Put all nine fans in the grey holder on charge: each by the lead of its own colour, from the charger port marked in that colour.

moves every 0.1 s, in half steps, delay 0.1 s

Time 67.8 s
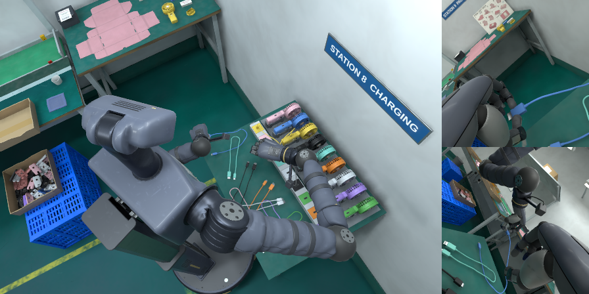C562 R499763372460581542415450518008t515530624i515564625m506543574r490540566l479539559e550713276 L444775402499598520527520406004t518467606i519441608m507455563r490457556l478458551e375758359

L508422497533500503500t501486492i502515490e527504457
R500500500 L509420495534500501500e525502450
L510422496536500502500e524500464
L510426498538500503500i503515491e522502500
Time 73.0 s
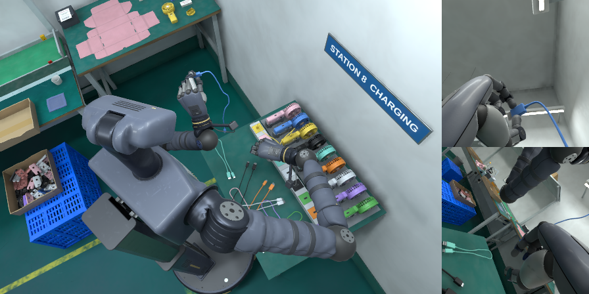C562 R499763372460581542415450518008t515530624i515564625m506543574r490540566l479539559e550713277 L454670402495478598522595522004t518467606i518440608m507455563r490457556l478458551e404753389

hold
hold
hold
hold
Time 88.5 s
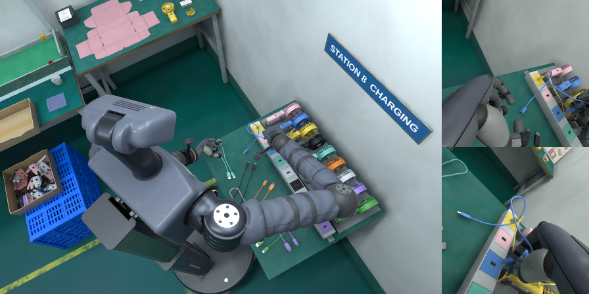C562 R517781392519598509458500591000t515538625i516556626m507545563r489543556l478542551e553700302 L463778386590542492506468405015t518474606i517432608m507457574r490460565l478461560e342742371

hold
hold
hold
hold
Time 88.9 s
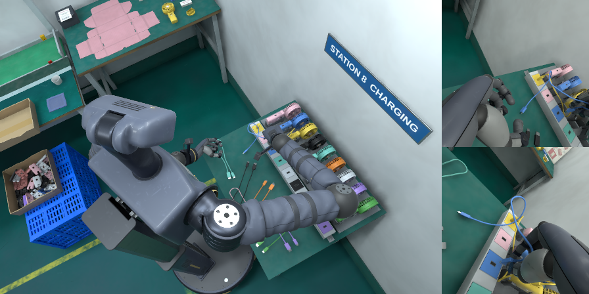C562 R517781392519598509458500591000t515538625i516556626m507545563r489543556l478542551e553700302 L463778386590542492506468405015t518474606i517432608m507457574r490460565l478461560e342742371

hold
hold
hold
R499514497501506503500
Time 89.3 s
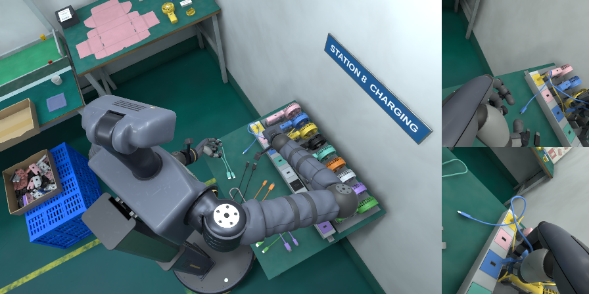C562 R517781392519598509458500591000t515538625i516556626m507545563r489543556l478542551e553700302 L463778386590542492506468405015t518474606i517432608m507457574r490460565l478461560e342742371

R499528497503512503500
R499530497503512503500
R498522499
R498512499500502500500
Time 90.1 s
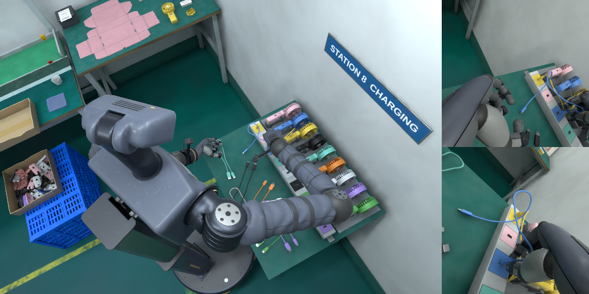C562 R517787392517598509465498594000t515538625i516556626m507545563r489543556l478542551e552707301 L463778386590542492506468405015t518474606i517432608m507457574r490460565l478461560e342742371

hold
hold
hold
hold
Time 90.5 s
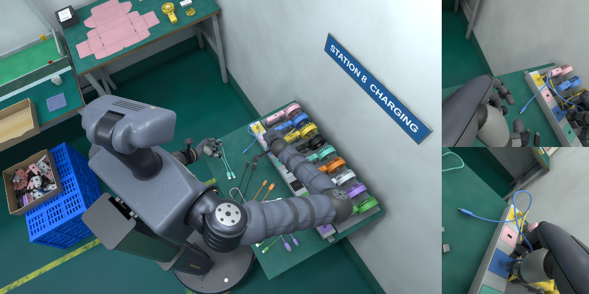C562 R517787392517598509465498594000t515538625i516556626m507545563r489543556l478542551e552707301 L463778386590542492506468405015t518474606i517432608m507457574r490460565l478461560e342742371

R499500502
R501502503502502501500
R503506503
R503510503
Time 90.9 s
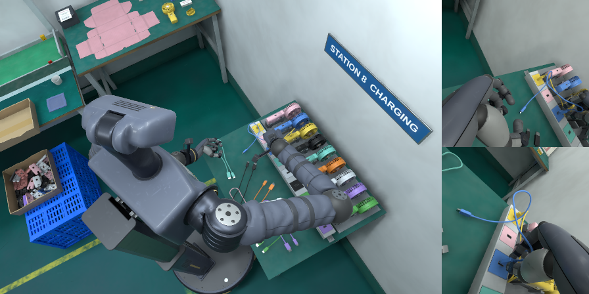C562 R517788392517598509466497594000t515538625i516556626m507545563r489543556l478542551e551707301 L463778386590542492506468405015t518474606i517432608m507457574r490460565l478461560e342742371

R502510501
R499510497
R499510497
hold
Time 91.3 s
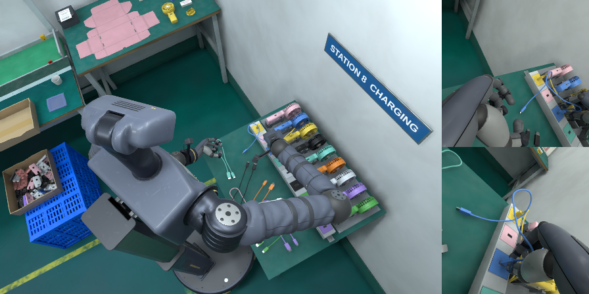C562 R517789392517598510466497594000t514539625i516556626m507545563r489543556l478542551e551708301 L463778386590542492506468405015t518474606i517432608m507457574r490460565l478461560e342742371

hold
R502508496498502499500t504524490i505475489m500500501r500500501
R502508496498504499500t506534483i507465481
R502510496500506500500
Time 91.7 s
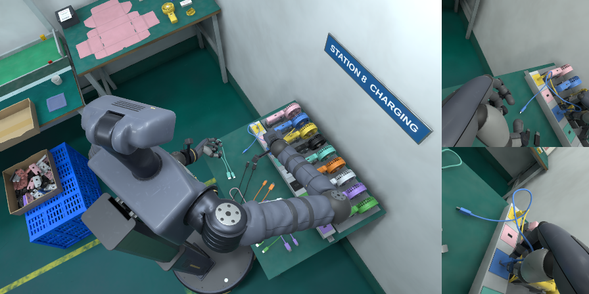C562 R517789392517598509466497594000t513539625i516556626m507545563r490543556l478542551e551709301 L463778386590542492506468405015t518474606i517432608m507457574r490460565l478461560e342742371

R502514496500506500500t506534483m500500499
R502518494r500500499
R503520493
R505522493
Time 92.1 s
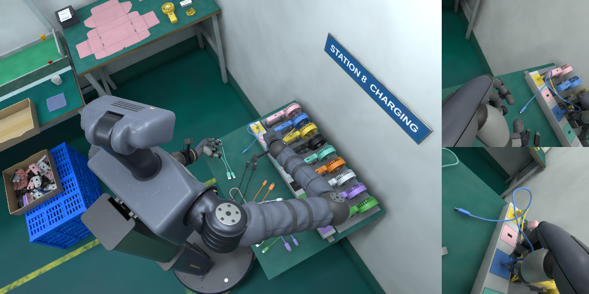C562 R517789392517598510469496595000t512540624i516556626m507545563r490543556l478542551e550710300 L463778386590542492506468405015t518474606i517432608m507457574r490460565l478461560e342742371

R506526492
R506526492
R506528492
R506528492
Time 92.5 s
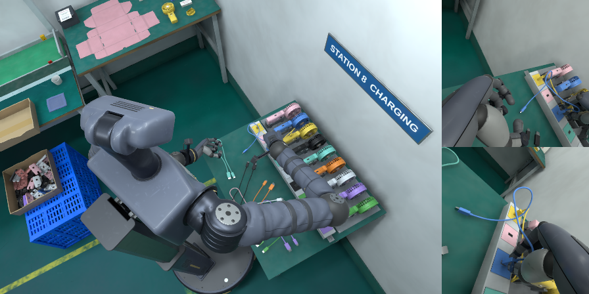C562 R517790392517598510469495595000t512540624i516556626m507545563r490543556l478542551e550711299 L463778386590542492506468405015t518474606i517432608m507457574r490460565l478461560e342742371

hold
R505520493
hold
hold
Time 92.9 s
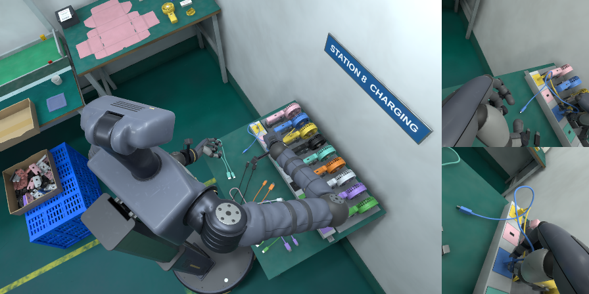C562 R517791392517598510469496595000t512540624i516556626m507545563r490543556l478542551e550712299 L463778386590542492506468405015t518474606i517432608m507457574r490460565l478461560e342742371

R505512493t506529485i506467483m500500501r500500501l500500501 L516510504500494511500t499499500i500501500
R505504493t504515493i503482492m500499505r500499502l501499503 L530518506499486523500t500496499i501504499m500500499r500500499l500500499
R505504493t503497499i500500498m500499510r500499505l501498507 L536518507498484530500t500499500i500501500m500499500r500500501l501500500
R505502493t502491500i499507499m500500506r500498505l500499504 L535514504500484530500t500497499i500503499m500500499r500500499l501500499
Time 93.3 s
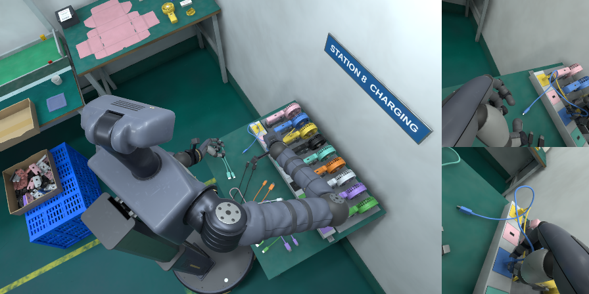C562 R517791392517598509469496595000t513540624i516557626m507544566r490542558l478541553e550711299 L466781387586552497516469406011t517472606i518434607m507457574r490460565l478461559e348746369

R504496495t502490501i499507499m500500503l500499502 L530510502500484530500t500501500i500501500m500500501r500500501l501500500
R502486496i500505499m500500503r500500502l500500502 L528510501499482532500t500498499i500504499m500500499r500500499l500500499
R501472498t500497501i500503500r500500502 L529510503499482532500t500501500i500501500m500500501r500500501l500500501
R502458496i500500501r500500502 L528510505499482532500t500497499i500503499m500500499r500500499l500500499e591526480
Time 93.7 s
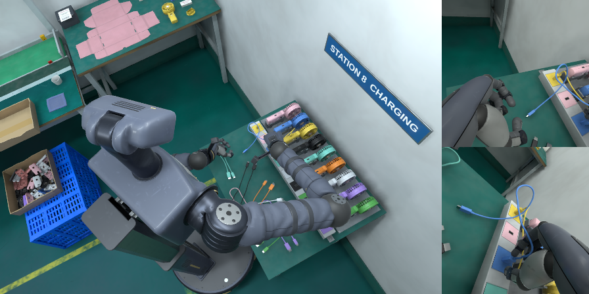C562 R518789391517598509469497595009t515530624i515564625m507544573r490541563l478540557e551710299 L473784388571570507534475409009t517470605i518437607m507457573r491460565l479461559e365755363

R503446488t500501500r500500502l501500501e518462488 L526512505499484532500t500500501i500499501m500500501r500500501l500500501e590518486
R506440476i500498500r500500502 L524512504500484530500e589512485
R513446453l501500501 L525512502500482530500
R518458432r500499501l500499501 L525514502498482530500
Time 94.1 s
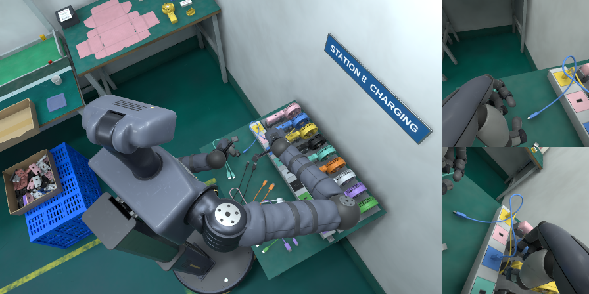C562 R519777387518598509469497595009t515530625i515564626m507544574r490541565l479540559e554703295 L478787390551585515550485415009t517470606i518436608m507457574r491460566l479461560e385760359

R521474424 L525520502498484532500e584496507
R519484428 L523526501500484530500e579492524
R516486442 L518536503501486524500e560492527
R510484454 L514542504499490517500e543492522
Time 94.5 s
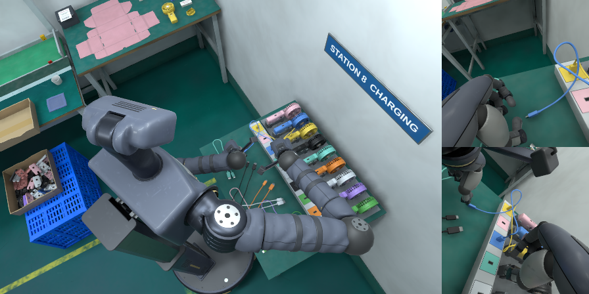C562 R524771371518598509469497595008t515530625i515563625m507544574r490540566l478539560e557697279 L482792390528594520563497422009t517470606i518436608m507457574r491460566l479461560e403759360

R505488474 L507528503e521494513
L502510501
hold
L497500501
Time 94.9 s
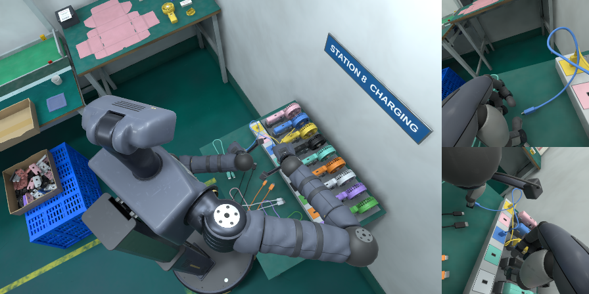C562 R525769366517598509469497595008t515530625i515563625m507544574r490540566l478539560e556694272 L483797391523595520565501424009t517470606i518436608m507457574r491460566l479461560e409758363

hold
hold
L505518509499502502500e503498519
L508534518499506502500e504496536
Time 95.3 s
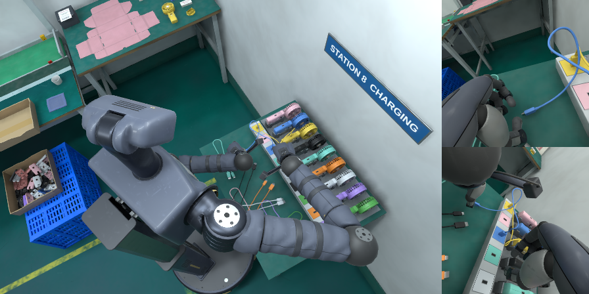C562 R525769366517598509469497595008t515530625i515563625m507544574r490540566l478539560e556694272 L483798391523595520565500424009t517470606i518436608m507457574r491460566l479461560e409758363

L509536521e503496538
L506530518498502499500e503496523
L503524508
L501518503
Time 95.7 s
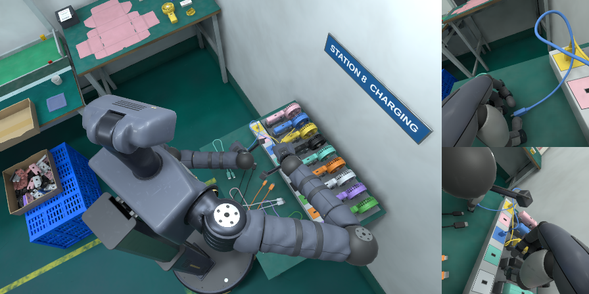C562 R525769367517598509469497595008t515530625i515563625m507544574r490540566l478539560e556694272 L485805395522596519563501423009t517470606i518436608m507457574r491460566l479461560e410757370

L500510500
hold
hold
Lt500495500i500505500
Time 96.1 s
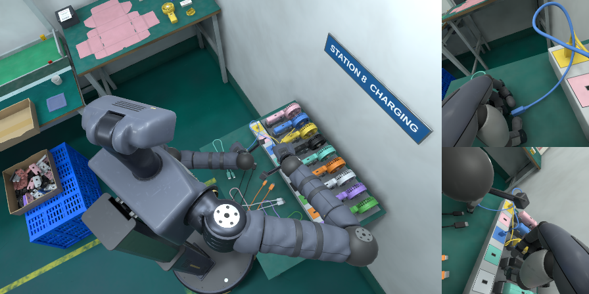C562 R525769366517598509469497595008t515530625i515563625m507544574r490540566l478539560e556694272 L485807395523596519563500422009t517470606i518436608m507457574r491460566l479461560e410757369

hold
Li500505500
Li501505500
Lt500499500i501505500
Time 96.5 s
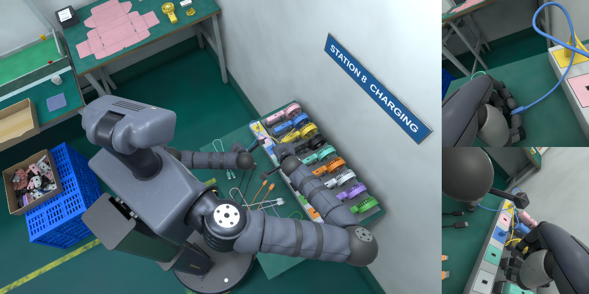C562 R525769366517598509469497595008t515530625i515563625m507544574r490540566l478539560e556694272 L485807395523596519563500422002t517466606i518441608m507457574r491460566l479461560e410757369

Lt500498500i501505500
Lt500497500i500505500
Lt500500499i500501499
Lt500498498i500502497m500500498r500500498l500500498
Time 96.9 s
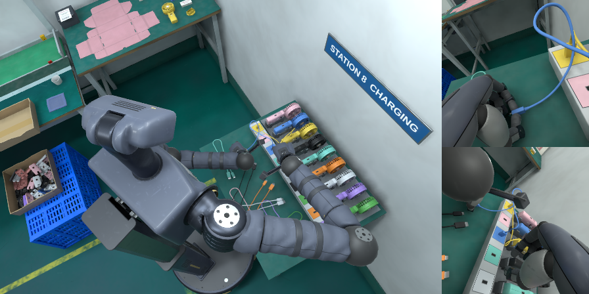C562 R525769366517598509469497595008t515530625i515563625m507544574r490540566l478539560e556694272 L485807395523596519563500422000t517465607i519446609m507457574r491460566l479461560e410757369

Lt501496497i501504496m500500497r500500497
Lt501497499i501503499m500500497l501500497
Lt500499500i500501500m500500497r499500497
Lm500500497r499500497l501500497
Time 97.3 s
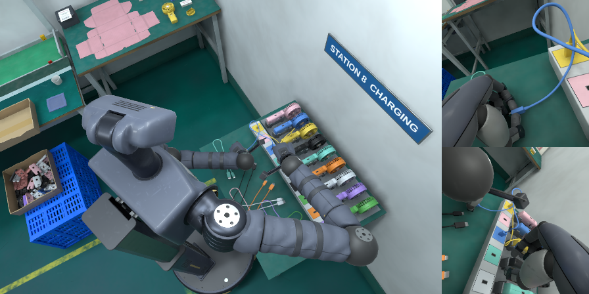C562 R525770367517598509469497595008t515530625i515563625m507544574r490540566l478539560e556694272 L485807395523596519563500422000t518464605i519446607m507457571r491460563l479461557e410757369

Lt500498499i500503499m500500497
Lm500500497r500499498l500499498
R492500510495502507500 L501492498t501496499i501505498
R478502528491504516500 L499476497t501493498i501506497m500499498r500499498l500499498
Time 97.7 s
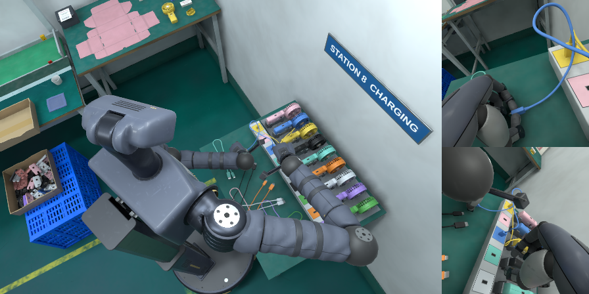C562 R524770367517598508470497595008t515530625i515563625m507544574r490540566l478539560e556694272 L485807395523596519563500422000t517465606i519446608m507456567r490459560l479460555e410757369

R469502539486504522500 L497462497502504496500t501493497m500499497r500499498
R468500541485506526500 L496456494504508486500t501493497i502507496r500499498l500499498
R469498539484508528500 L493456491504510476500m500500498r500499498
R470496535484506528500 L493462486505512472500i501507496l500499498e446506514
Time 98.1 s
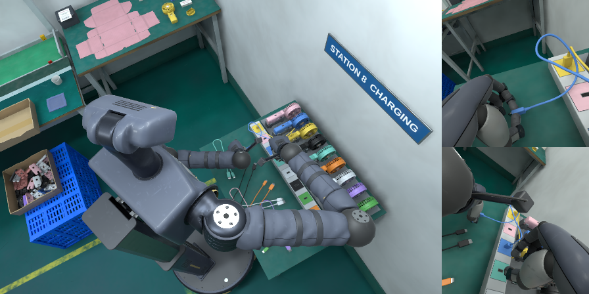C562 R517770374499600497473502596008t515530625i515563625m507544574r490540566l478539560e557693283 L485798394530593519560497420000t518464606i520446608m507455564r490458558l478459552e407758370

R473496534484506528500 L495470487506514470500t501492496i500508495m500499499r500499498
R475498535484506528500 L495476487506516470500t501493497i500507496
R475498533484506528500e493504549 L495480487506516470500
R474498530484508528500 L496482488507514468500
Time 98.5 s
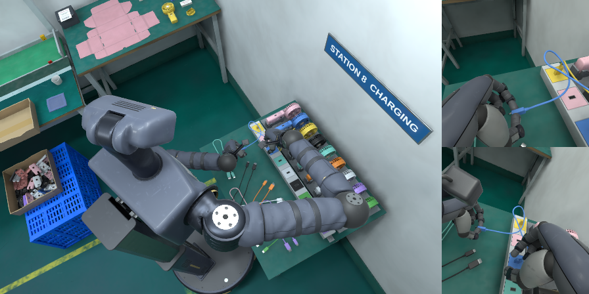C562 R511769381478596485477509597008t515530625i515563625m507544574r490540566l478539560e557694294 L484791391552583518549488414000t517464606i519446608m507455563r490457556l478458551e395759373

R472500530484508528500 L496482488507514468500
R471504529484506528500 L496484490504514469500
R469508528485506526500 L498486490504514469500
R466514525485506524500 L498486490506514470500
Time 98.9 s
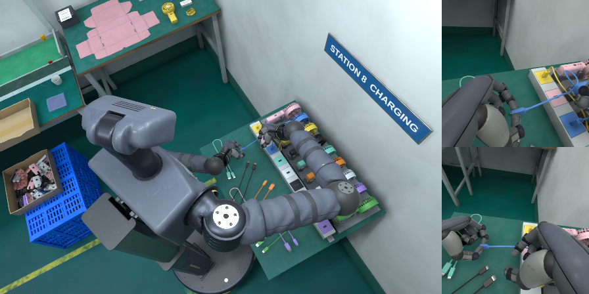C562 R504769388458587475479517596008t515530625i515563625m507544574r490540566l478539560e554697303 L484787388572568515536482408000t517464606i519446608m507455563r490457556l478458551e383758375

R466520518488506519500 L499486491506514470500
R469526507 L501484492505514472500e466486525
R478520500499500502500 L502486494505512478500
R491510496 L503492499
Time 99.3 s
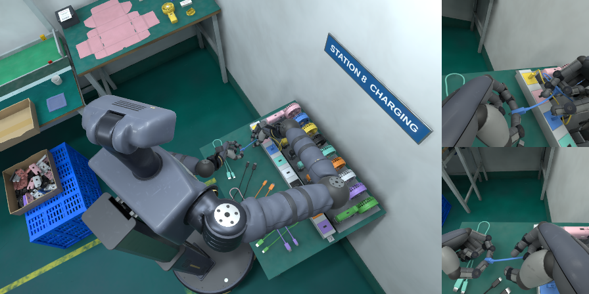C562 R496774390448580471480522595008t515530625i515563625m507544574r490540566l478539560e550704310 L485783386586551509522480404000t517464606i519446608m507455563r490457556l478458551e374755379

hold
hold
R502500501
hold
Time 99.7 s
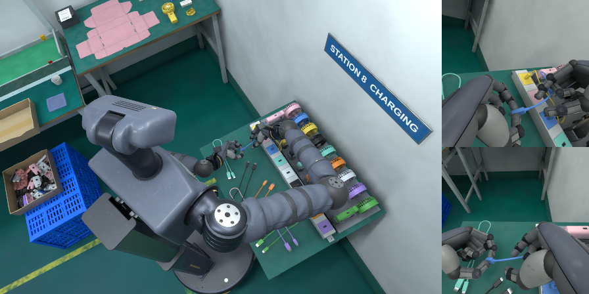C562 R496774390448580471479521596008t515530625i515563625m507544574r490540566l478539560e550705310 L485783386587548508520480404000t517464606i519446608m507455563r490457556l478458551e372755380

hold
hold
hold
hold
hold
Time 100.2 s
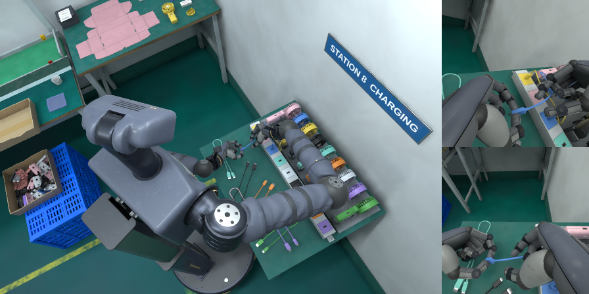C562 R496774390448580471479521596008t515530625i515563625m507544574r490540566l478539560e550705310 L485783386587548508520480404000t517464606i519446608m507455563r490457556l478458551e373755380

hold
hold
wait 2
R485498494500512504500
R472498488501520509500
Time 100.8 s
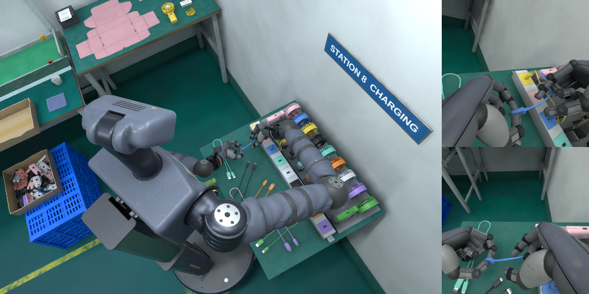C562 R496774390448580471479521596008t515530625i515563625m507544574r490540566l478539560e550705310 L485783386587548508520480404000t517464606i519446608m507455563r490457556l478458551e373755380

R468506484501518509500e505500483
R468516484501514507500e502502490
R474518489
R482514492
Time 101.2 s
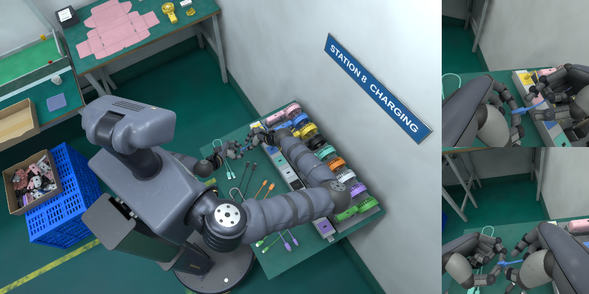C562 R489776388440577479491520598008t515530625i515563625m507544574r490540566l478539560e551705306 L485783386587548508520480404000t517464606i519446608m507455563r490457556l478458551e373754380

R491508496
Rm499500501
Lt502492496i501509494
Lt503490495i502510493
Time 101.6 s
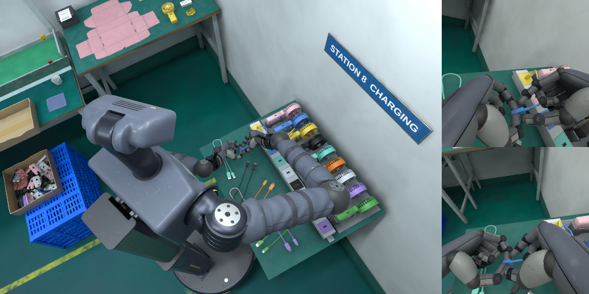C562 R487777387439577479492520598008t515531625i515563625m506544574r490540566l478539560e551706306 L485783386587549508520480404000t517464606i519446608m507455563r490457556l478458551e372754380

Lt503488494i502512492
Rt500501500i500499500 Lt503487493i503513491
Rt500505500i500495500 Lt503485492i503514490
Li503515489
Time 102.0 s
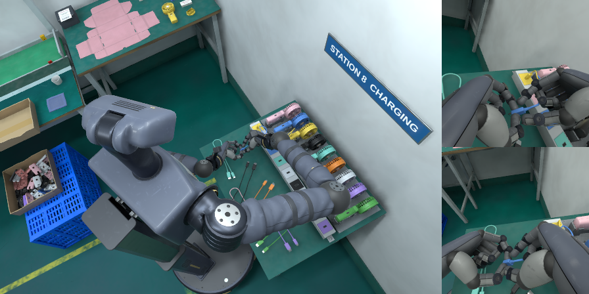C562 R487777387439577479491520598008t515531625i515563626m506544574r490540566l478539560e551706306 L485783386587548508520480404000t517464606i520447608m507455563r490457556l478458551e372754380

Rt500506500i500494500 Lt504485491
Rt501506500i501494500
Rt501507500i501493500
Rt501502499i501492499
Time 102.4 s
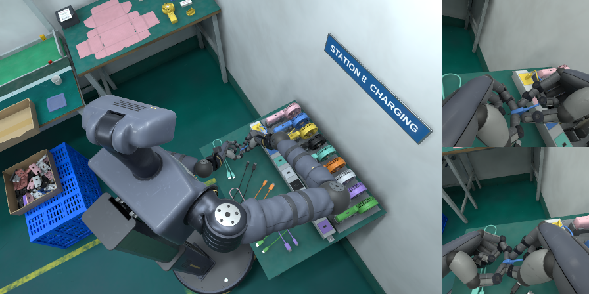C562 R487777387439577479491520598001t514535625i516558626m506544574r490540566l478539560e551706306 L485783386587548508520480404000t516464606i519446608m507455563r490457556l478458551e372754380

Ri501491498
Rt501507498i501494498
Rt502512497i502491497m501500499r500500499l501501499
Rt502517496i502488496m501500497r500500497l501500497
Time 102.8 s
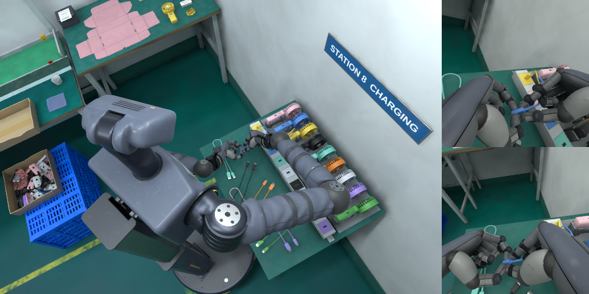C562 R487777387439577479491519598000t514535625i516553626m506544574r490540566l478539560e551706306 L485783386587548508520480404000t516464606i519446608m507455563r490457556l478458551e372754380

Rt502518495i502487495l501500497
Rm500500497r500500497l501500497
Rm500500497r500500497l501500497
Ri503485495m500500497
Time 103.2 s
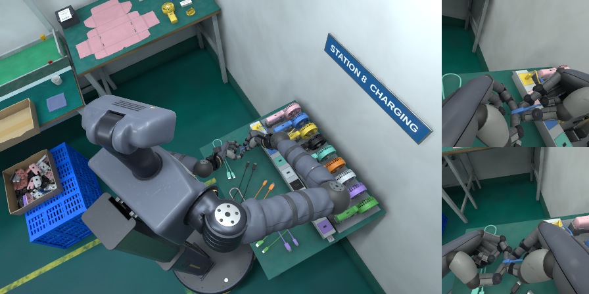C562 R487777387439577479491520598000t514537625i516554626m507544571r490540563l479539557e551706306 L485783386587548508520480404000t516464606i519446608m507455563r490457556l478458551e372754380

Rm500500497r500500497l500500498 Lt503491495i502509494
Lt500498499i500502499
Rm500500497r500501497l500501498 Lt500501500i500499500
Lt500503500i500497500
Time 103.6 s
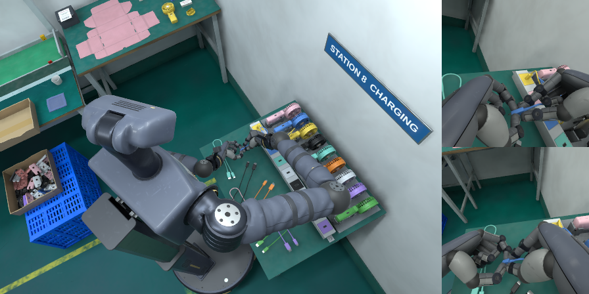C562 R487777387439577479492520598000t514537625i518554626m507544567r490540559l479539554e551706306 L485783386587548508520480404000t516464606i519446608m507455563r490457556l478458551e372754380

Rm500500497 Lt500504501i499496500
Rr500501499l500501499 Lt501506501i499491500m500501502r500501501l500501501
Lt501510502i498488500m500501505r500501502
Rm500501499r499501499l500501499 Lt502509501m499500506r500502506l501502505
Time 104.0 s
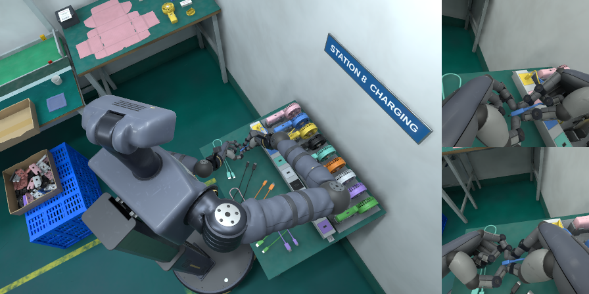C562 R487777387439577479491520598000t512538625i519553626m507544564r490541557l479540552e551706306 L485783386587548508520480404006t516469606i518441608m507455564r490458556l478459551e372754380

Lt503507500i500497500m499500506r500501504
Lt501499499i500501500m500501505
Rr500502499 Lt500495499m500501504r500500502l500500502
hold
